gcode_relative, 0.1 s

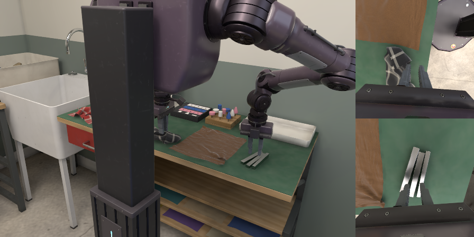R 409 -169 874, 6 -4 -100, 19 -98 5, 24. L 301 194 900, 7 1 -100, -100 -5 -7, 18. Base. Camera -565 -488 1404, 76 53 -38, 58 -81 2

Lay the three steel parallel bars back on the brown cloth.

T1 G91 G1 X4.6 Y-5.3 Z-0.8 A0.8 B0.9 C-3.3 S23.9
T2 G91 G1 X1.2 Y2.3 Z0.3 A-0.2 B0.9 C0.0 S17.9
